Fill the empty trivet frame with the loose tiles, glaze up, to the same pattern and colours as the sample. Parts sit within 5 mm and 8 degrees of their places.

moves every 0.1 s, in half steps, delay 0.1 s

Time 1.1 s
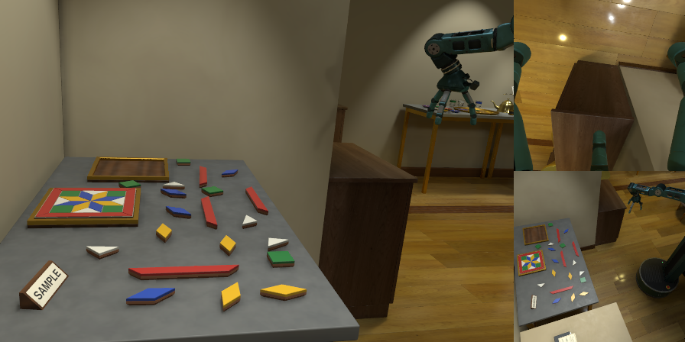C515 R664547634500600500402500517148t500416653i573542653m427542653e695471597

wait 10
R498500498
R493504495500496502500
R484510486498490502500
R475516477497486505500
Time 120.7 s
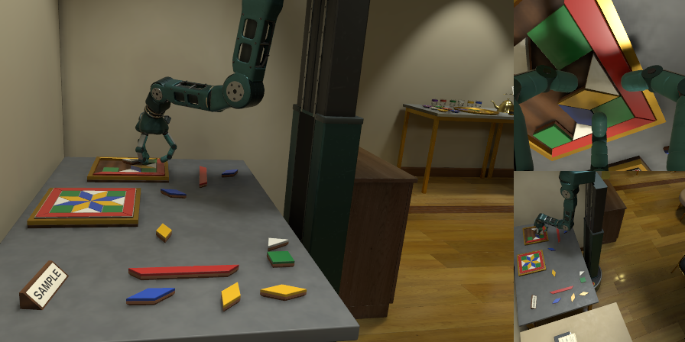C515 R425593604500600500566500425059t500463643i532519644m467519644e495529561

R467494423501490498500
R462498400500486500500t500496502
R464500386500486500500t500499500
R475500379500486500500t500501499
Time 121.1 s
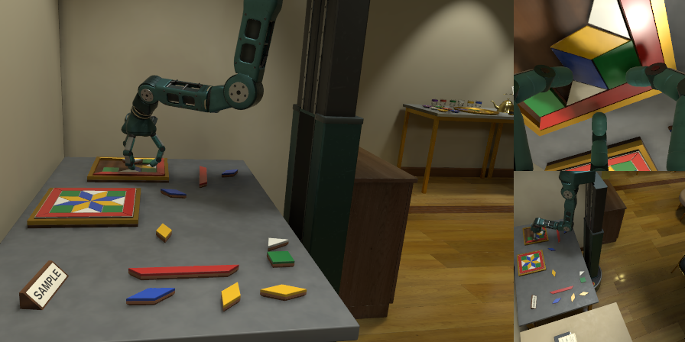C515 R417593583500600501572500431063t500459647i534520646m466520646e494529558

R482500377497484501500t500501499
R494500377497484501500
R504500378498484499500
R515500377498484499500
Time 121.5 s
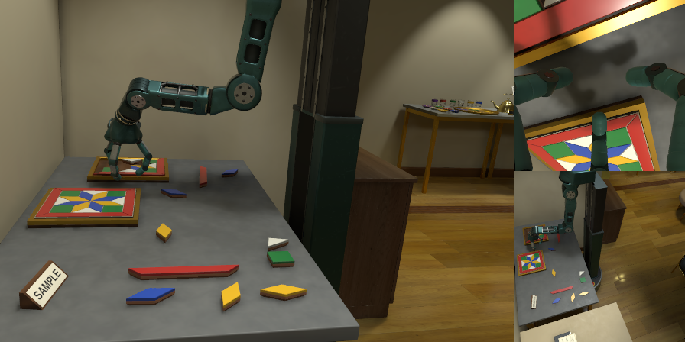C515 R415593556500600501580501440062t500460646i534520646m466520646e495529555

R523500377498486499500
R535500381498486499500
R544500384498484499500
R553500389498484499500
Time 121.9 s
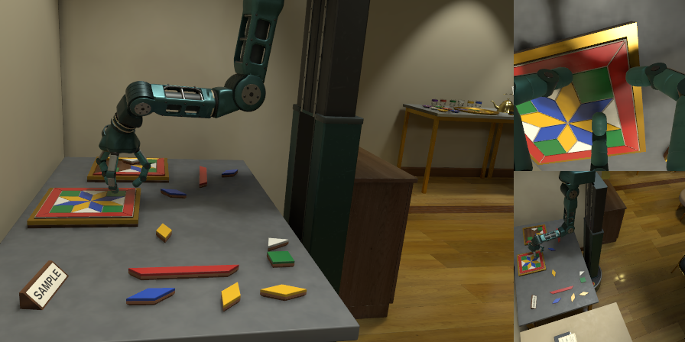C515 R423592529500600501587501450062t500460646i534520646m466520646e496529552

R562500394498484499500
R573500399499484497500
R581502406497484497500
R589500415497484497500
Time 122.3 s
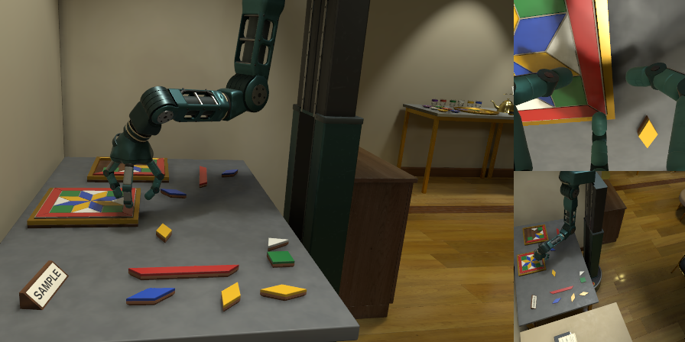C515 R438592506499600500592501461062t500460646i534520646m466520646e498529549

R595500423499484497500
R603500429499484497500
R609500439499484497500
R613500451499484497500
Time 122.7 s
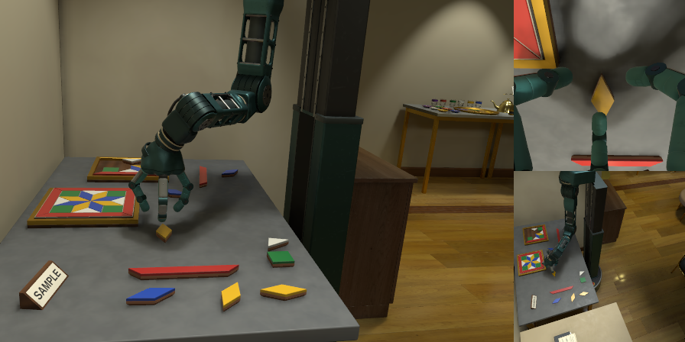C515 R460592491499600500596501472062t500460646i534520646m466520646e500529548

R619502461499482497500
R622502473499482497500
R623500482501484498500
R623500494501484498500
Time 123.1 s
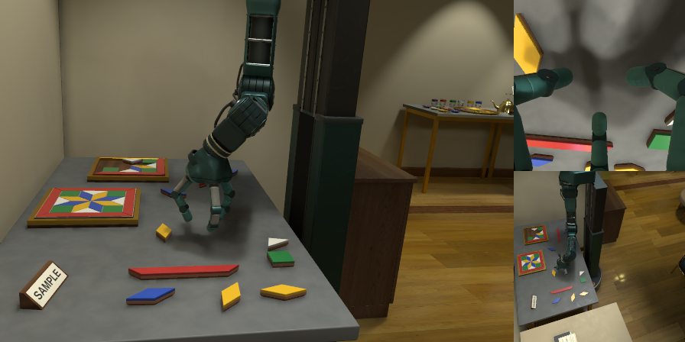C515 R490592484499600500599501486062t500460646i534520646m466520646e504529547

R623500496501484496500
R608504469501486496500
R590506432501490496500
R574508418
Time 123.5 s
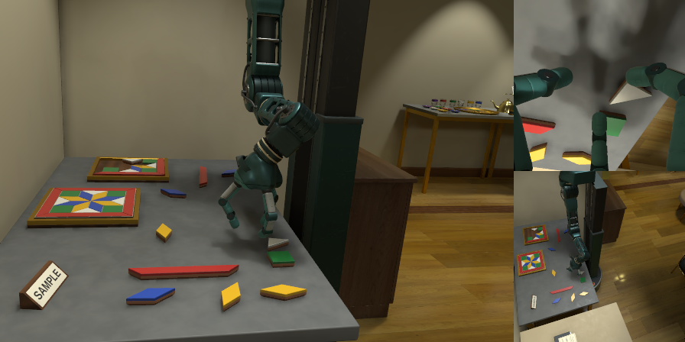C515 R511593477499600500600501495062t500460646i534520646m466520646e509528538

R559510424501496498500
R540510445
R524506470
R510502486
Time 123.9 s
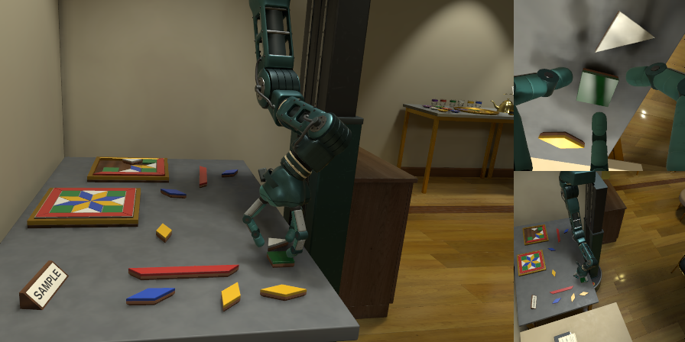C515 R520595464500600501600500497062t500460646i534520646m466520646e516523524

hold
hold
hold
hold
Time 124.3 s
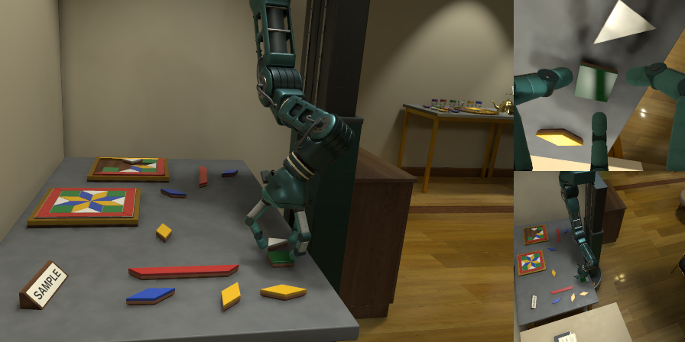C515 R521595464500600500600500497062t500460646i534520646m466520646e516522523

R499506502
R499512502
R499520502
R500524500
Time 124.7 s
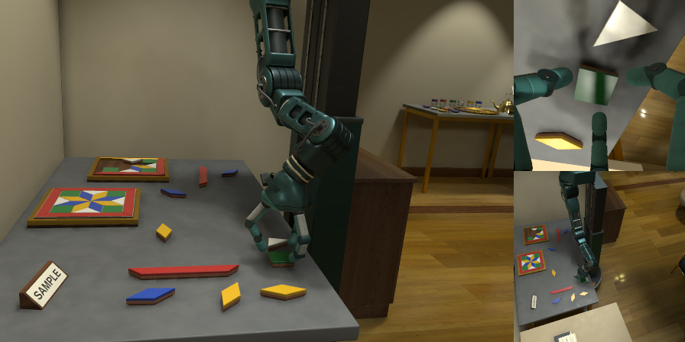C515 R521598464500600500600500497062t500460646i534520646m466520646e516522523

R500522500
R501514498
R500506500
hold
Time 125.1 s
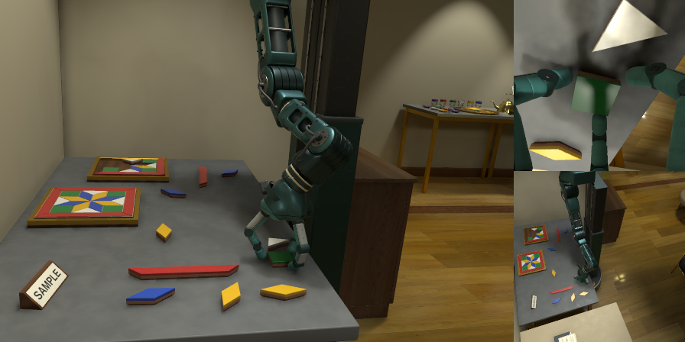C515 R521601464500600500600500497062t500460646i534520646m466520646e516521522

hold
hold
Rt500502497i497498496m503499496
Rt500507492i495497493m504497493
Rt500510491m504498493
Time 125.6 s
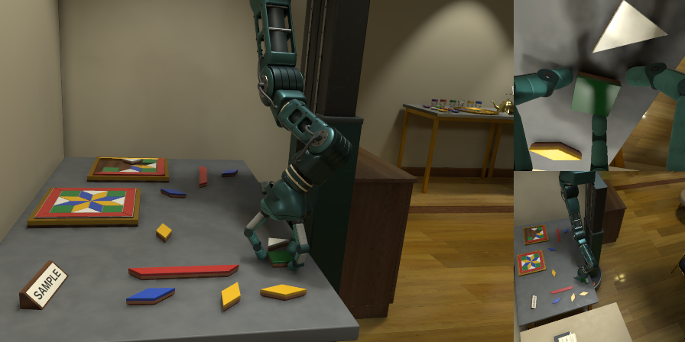C515 R520601464500600500600500497058t500462644i532519643m468519644e516522522

Rt500503497i496498495m504498495
Rt500498503i499500500m501500500
Rt500497506i496498499m504498500
Rt500502503i492496498m508496498
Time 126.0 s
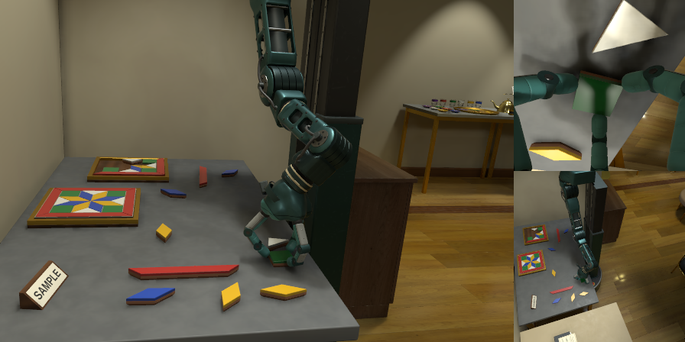C515 R520601464500600500600500497052t500465642i529517639m470517639e516522522

Rt500506500i490494496m510494496
hold
hold
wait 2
R500494500
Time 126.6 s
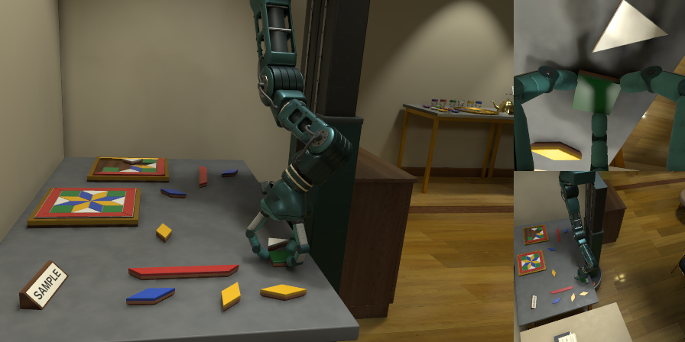C515 R521601464500600500600500497048t500467643i528516639m472516639e516522522

R500488500
R500480500
R497472501
R491468510
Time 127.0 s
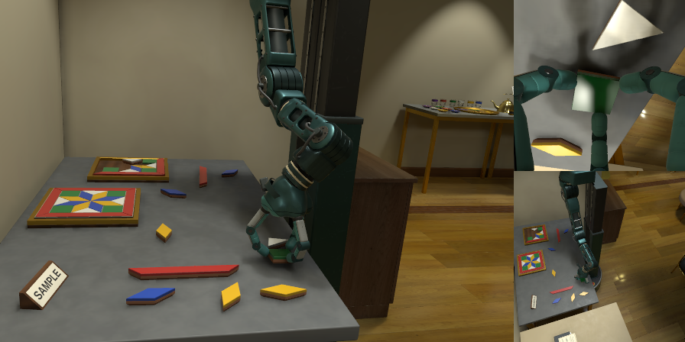C515 R521598464500600500600500497048t500466644i527516639m473516639e516522523

R479470521500502500500t500506498i493496497m507496497
R460478540500506500500
R440484559500510500500
R427490574500512500500
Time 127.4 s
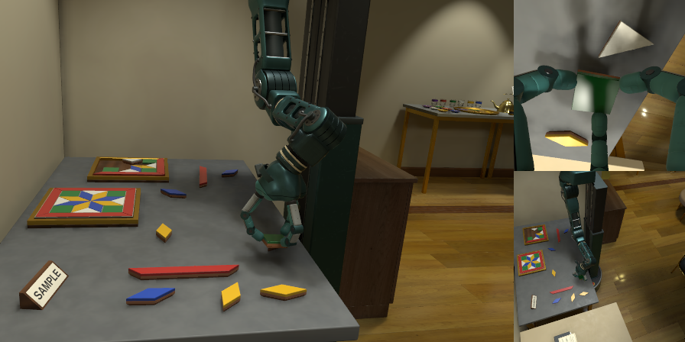C515 R514592471500600500600500494048t500466644i527516639m473516639e510527534

R417492579500516500500
R401492562500522500500
R391490535500528500500
R384488523501532503500
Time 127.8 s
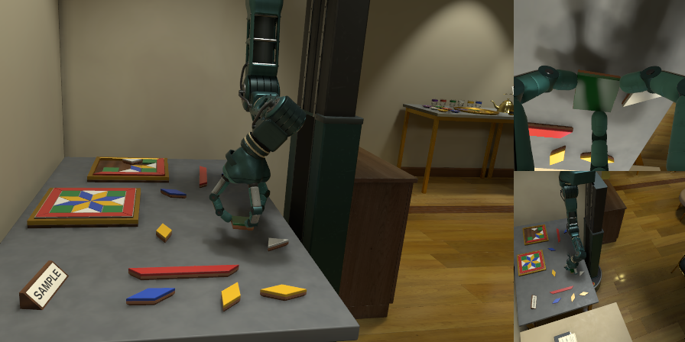C515 R491589486501600499597499476047t500467643i528516639m473515639e504529547

R382488524501534503500
R383488533499534502500
R388486543499534502500
R393486555501534503500
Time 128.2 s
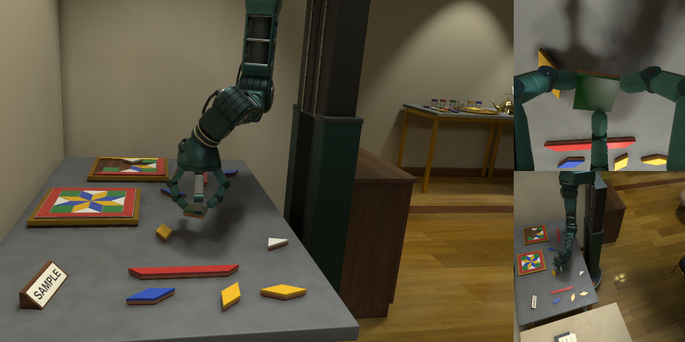C515 R469587492501600499589499455047t500467643i528516639m473515639e501529548

R396488564501532503500
R402488572501532503500
R411488579502534501500
R418488588502534501500
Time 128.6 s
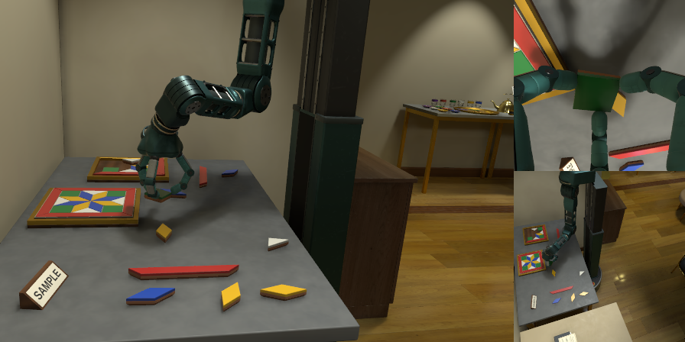C515 R447584507501600500575499434047t500467643i528516639m473515639e498529549

R424486596501532503500
R435486603501532503500
R443488608501532503500
R453488611501532503500
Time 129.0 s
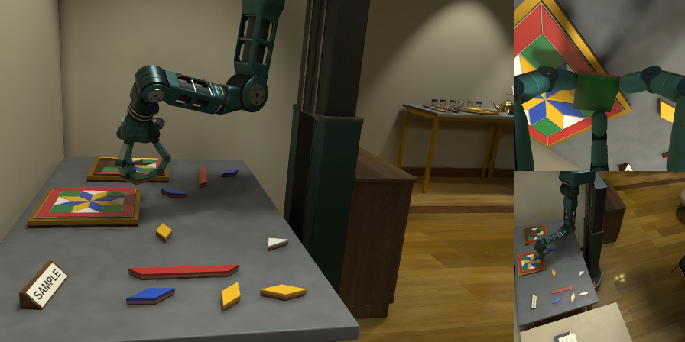C515 R432582529501600499557499418047t500467643i528516639m473515639e496529551

R462488616502532501500
R474488618502532501500
R484488621502532501500i492494497m506496498
R494488620502532501500
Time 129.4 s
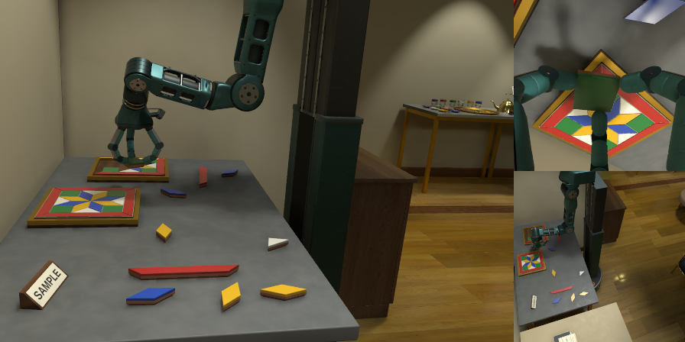C515 R425579558501600499532499405047t500467643i528516639m473515639e494529554

R499486619502532501500i492494496
R490488614502530501500
R473490607502526501500
R446492599502520501500
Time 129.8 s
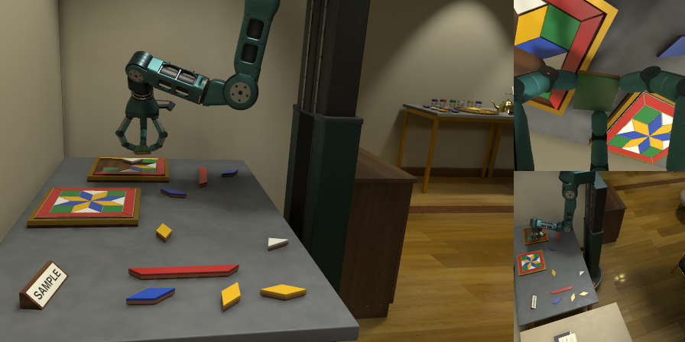C515 R424576580500600499513499401047t500467643i527516640m473515639e489529558

R422494591502518501500
R410494587502514501500
R409494585502512501500i492494495
R418494575502510501500i492494495
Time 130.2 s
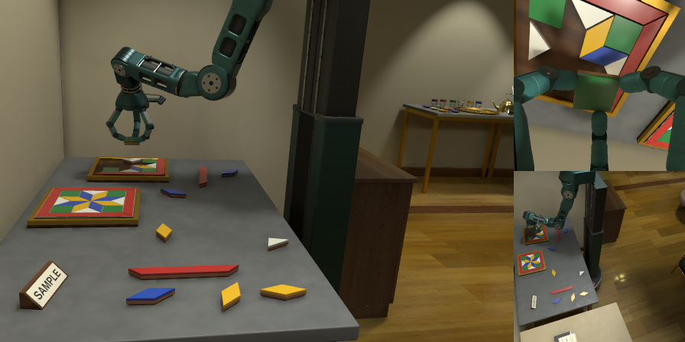C515 R407575600500600499500499400047t500467643i527516640m473515639e468521567

R432494563502508501500i492494496
R451494543i492494496
R469496526502502501500i493494496
R486498512i493494496
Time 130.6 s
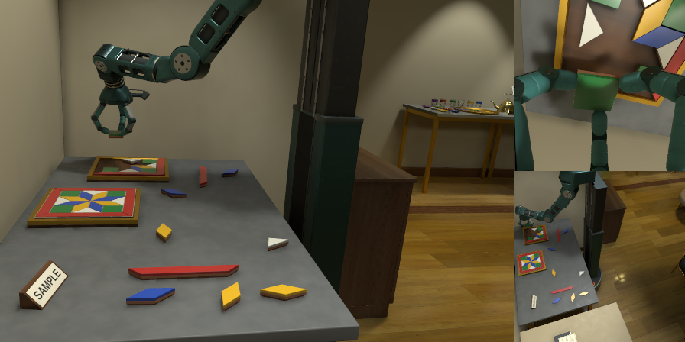C515 R394574612501600499495499400047t500467643i527516640m473515639e454512573

Ri493494496
Ri493494495
Ri493494495
Ri493494496
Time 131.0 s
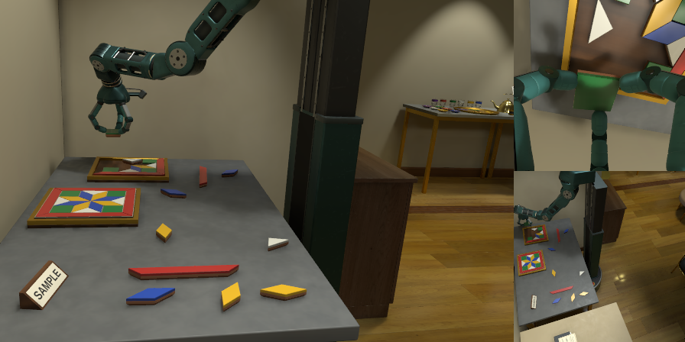C515 R393574614501600500495500400047t500467643i528516639m473515639e454512574

R500510500i493494496e502510501
R500524500i493494496e500526500
R501538498i493494496e500538500
R500548500i493494496e500542500
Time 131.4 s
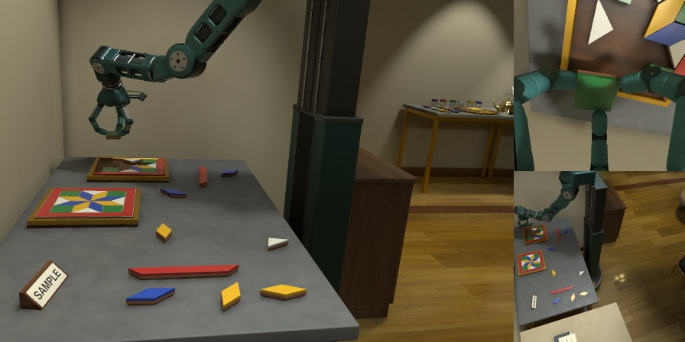C515 R393578614501600500495500400047t500467643i528516639m473515639e454517574

R500552500i493494496e500542500
R500544500i493494496e500542500
R500538500i493494496e500542500
R500538500i493493496e500542500
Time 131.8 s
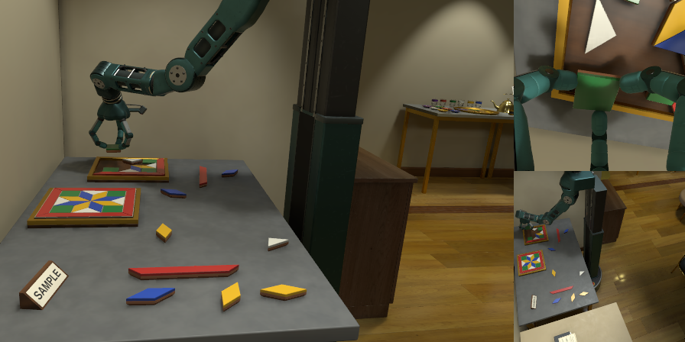C515 R393589613501600500495500400047t500467643i528516639m473515639e454526574

R500532500i493493496e500542500
R500516500i493493496e502528501
Ri493493496
Ri493493496
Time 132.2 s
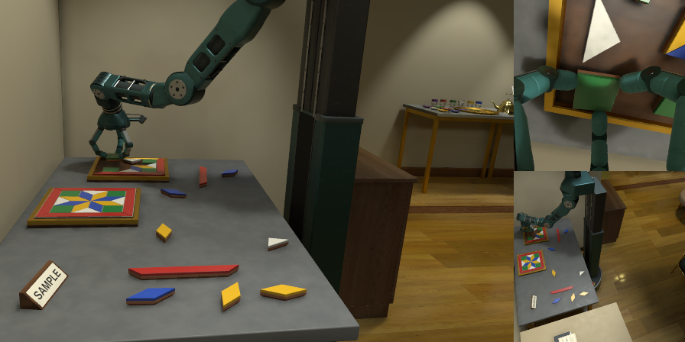C515 R393594614500600500495500400047t500467643i528516639m473515639e454532574

Ri493493496
Ri493493496
Ri493493496
R498502499500506500500i493493496
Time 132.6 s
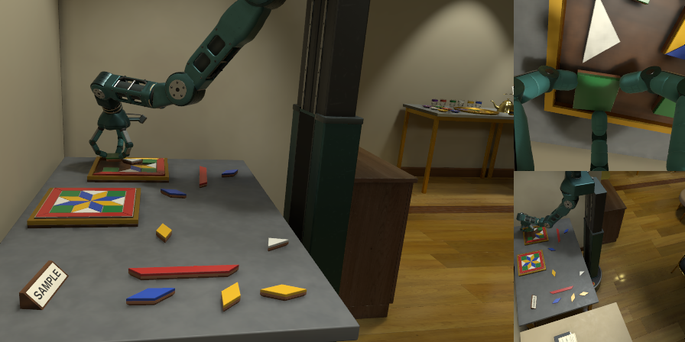C515 R393594613501600500495500400047t500467643i528516639m473515639e454532574

R499504497500510500500i493493496
R501506498500508500500t500506497i493493496
R501512498i493493496
R500518500500502500500i493493496
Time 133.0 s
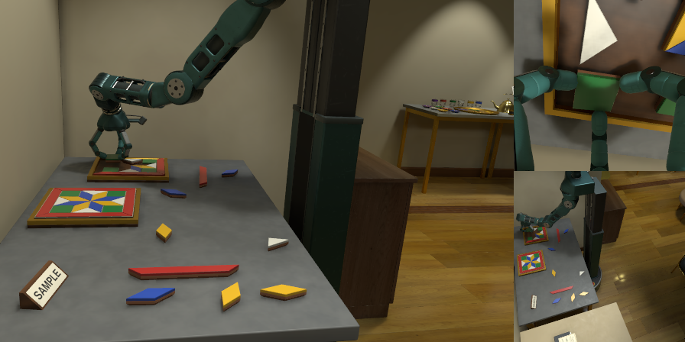C515 R393597613501600500489500401047t500467643i528516639m473515639e453531574

R500522500t500505498i493493496
R502516501i493493496m506497497
Ri493493497
Ri493493497
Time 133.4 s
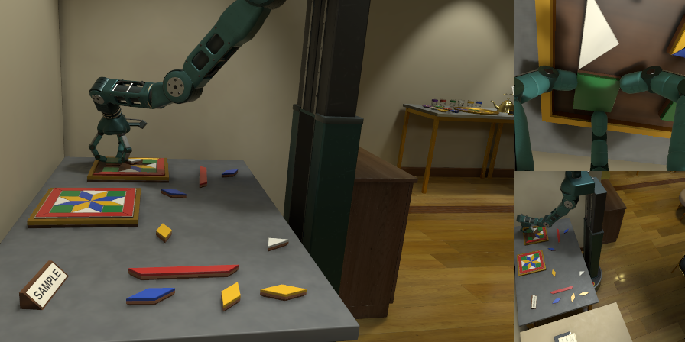C515 R393598613500600500489500401047t500467643i528516639m474515639e452530574

R501508498500500500500i493493497
Ri494494498m505498499
Rt500503499i497497499m502499500
Rt500500501i500500501m500500501
Rt500499502i501501502m499501502
Rt500499502i502501504m498501504
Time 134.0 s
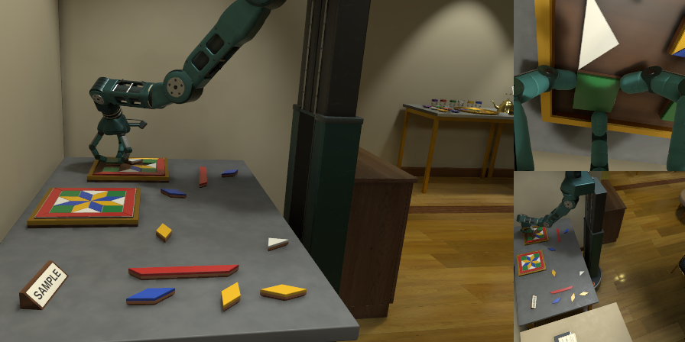C515 R393599613500600500489500401049t500465644i528516639m473515639e452531574

Rt500498503i502501505m498501505
R502502501t500498503i502501504m498501504
Rt500498502
Rt500498501
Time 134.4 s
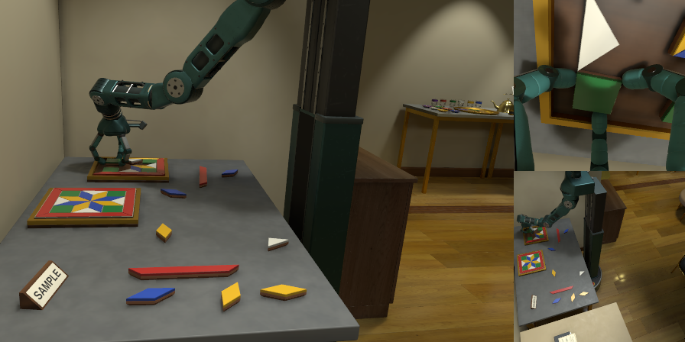C515 R393599613500600500489500401054t500465647i531518644m470517644e453531574

Rt500497500
Rt500497500
Rt500497500
Rt500497501
Rt500497501
Rt500497501
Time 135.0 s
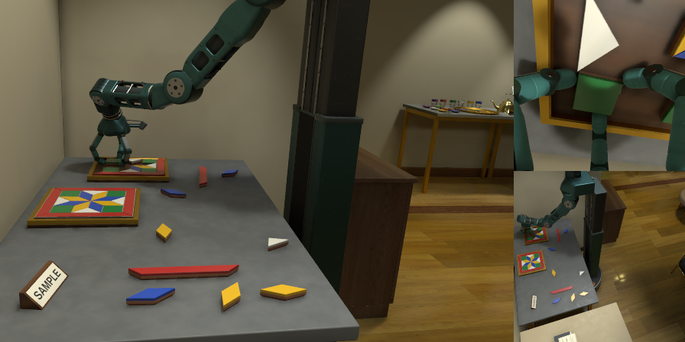C515 R393599613500600500489500401055t500464646i531518644m470517645e453531574

Rt500498500i501501499m497502499
R500488500t500502494i498499494m501500494
R500470500t500504491
R503468490500498500500i497498494m503498494
R511480478500496500500
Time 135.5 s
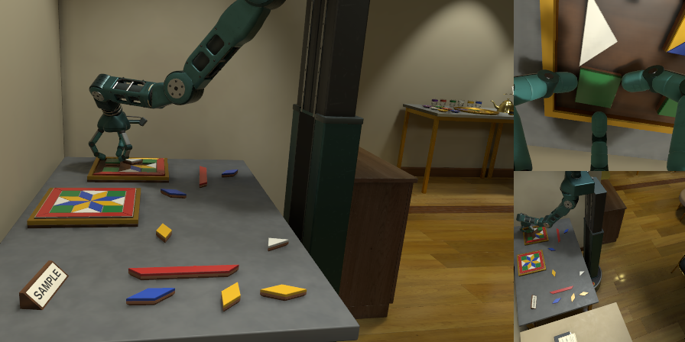C515 R394594613500600500489500401049t500468638i529517638m471517639e454532573

R524490457500488500500t500500502i498499500m501499500
R536494432500482500500t500496504i500500499m500500499
R547498410500474500500t500500499
R551500396500468500500t500502499i497499498m503499498
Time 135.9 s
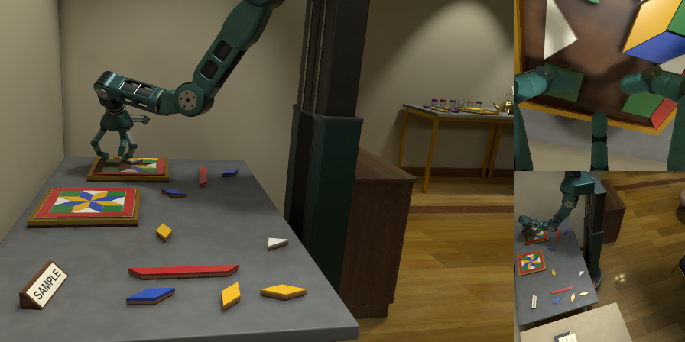C515 R401593598500600500503500400049t500465639i528516637m472516637e466540565

R553500389498464499500t500502498i501500500m500500499
R550500386498458499500t500501498m499500500
R546500386498454499500
R544500386498452499500t500500499
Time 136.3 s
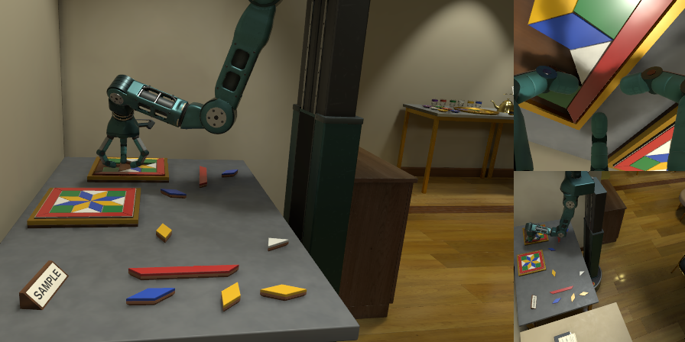C515 R412593574500600500533500406047t500468636i528516636m473516636e483547556

R539502382498448499500
R533502380498446499500
R525500378498444499500
R517500378498444499500
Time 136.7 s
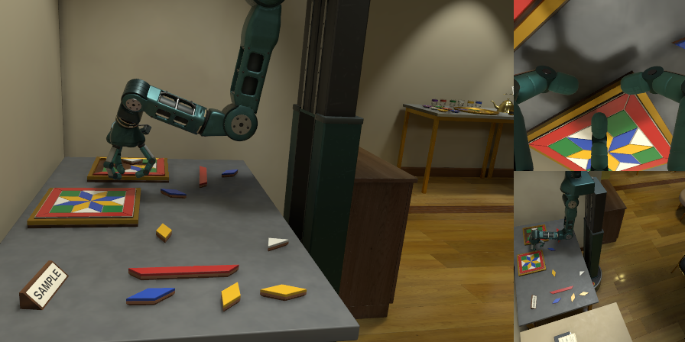C515 R420593547500600500568500427048t500468636i528516636m472516636e494549553

R517500378498446499500
R523500377498446499500
R533500378498444499500
R545500382498446499500
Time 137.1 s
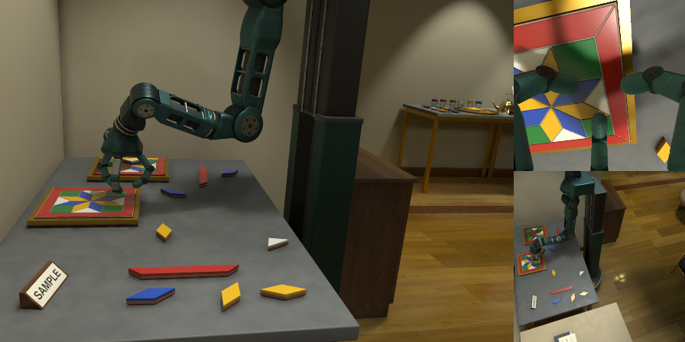C515 R426593521500600501592500461048t500468636i528516636m472516636e495549550

R554500387498446499500
R561500391498446499500
R568500395496448499500
R570500396496448499500
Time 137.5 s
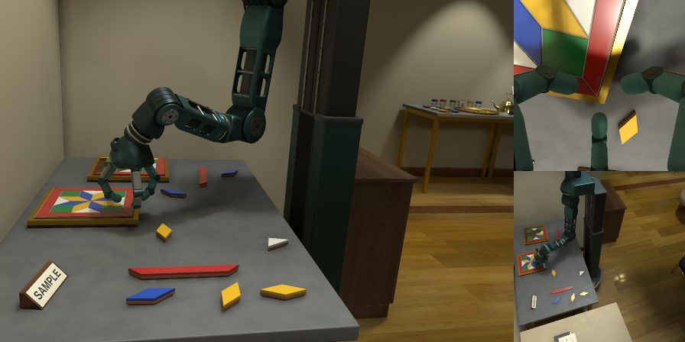C515 R440592497500600501600500501048t500468636i528516636m472516636e497549548

R569500394498450499500
R563500390498454499500
R563500390499458497500
R565500390499460497500
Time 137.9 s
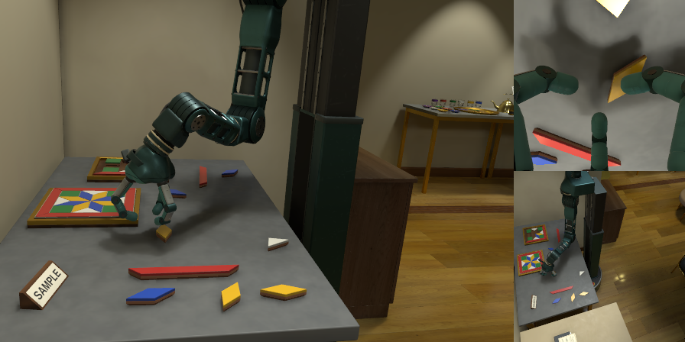C515 R454592474500600501593500536048t500468636i528516636m472516636e496548539

R566504395498464499500
R566510395498466499500
R563516404498470499500
R558520415498474499500
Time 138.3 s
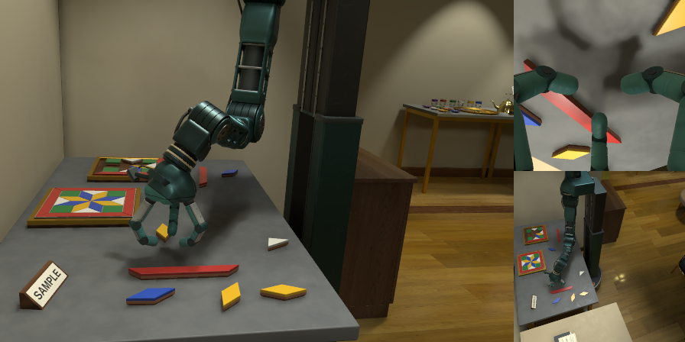C515 R471595449499600501579500561048t500468636i528516636m472516636e497544526

R542520438498482499500
R527516460499490497500
R514510481
R504504495498498499500
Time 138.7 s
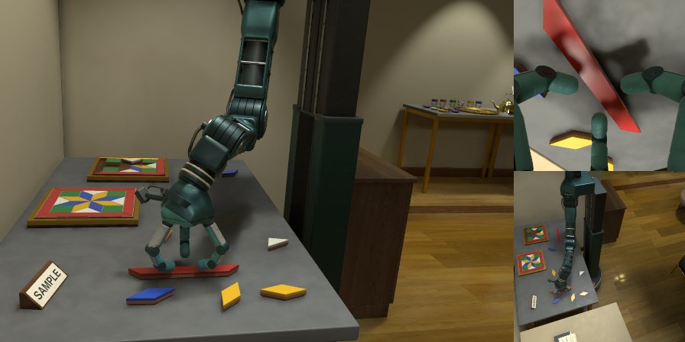C515 R476598442500600501575499566048t500468636i528516636m472516636e498541518

hold
hold
R500504500
R498510499
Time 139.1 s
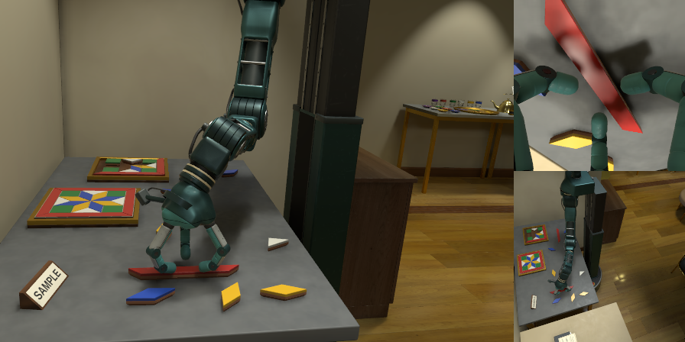C515 R476599442500600500575500567048t500468636i528516636m472516636e498541519

R498516499
R500518500
R500514500
R500510500
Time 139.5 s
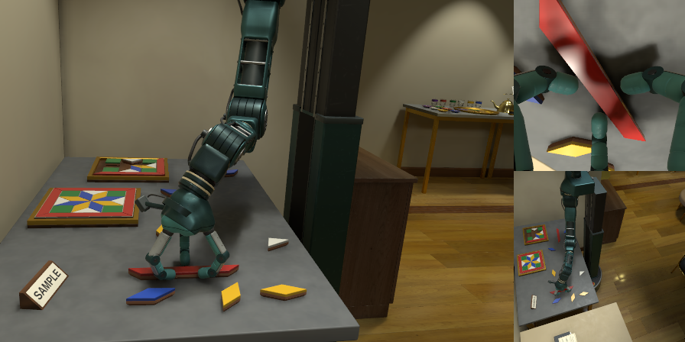C515 R476602442500600500575500567048t500468636i528516636m472516636e498541519

hold
R500502500
hold
hold
Rt500502500i497499500m502499500
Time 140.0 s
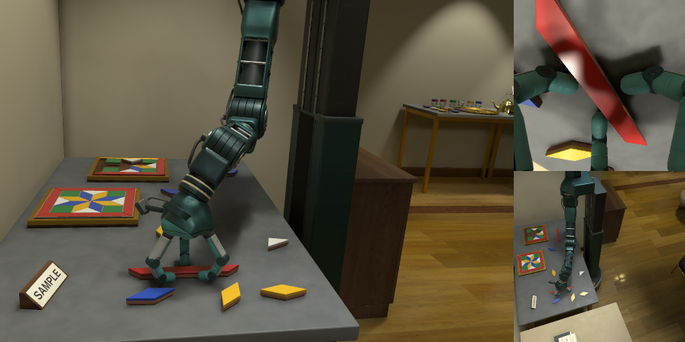C515 R476603442500600500575500567048t500468636i528516636m472516636e498541519

Rt500508500i493496500m507496500
Rt500505500i495497500m505497500
Rt500502499i496498498m504498498
Rt500504498i494496497m506496497
Rt500503499i495497498m505497498
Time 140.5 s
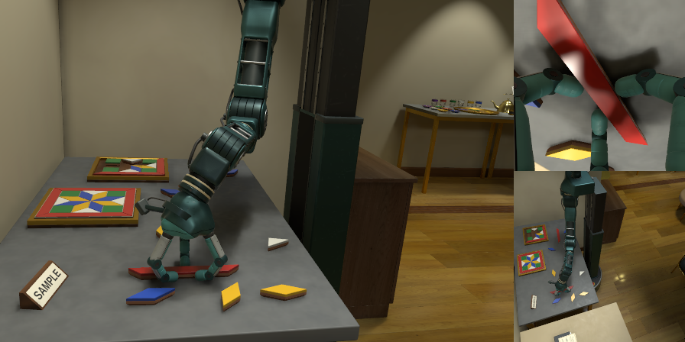C515 R476603442500600500575500567034t500474635i522513635m479512635e498541519

Rt500503499
Rt500502499i496497498m503498499
Rm503498498
hold
Rt500502499i495497497m503498498
hold
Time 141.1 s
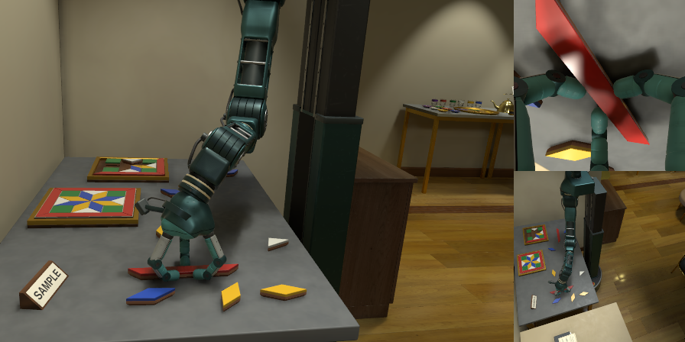C515 R476603442500600500575500567030t500476635i521512635m481511635e498541519

hold
R500494500m504498498
R500486500i494497497
R500476500t500502499
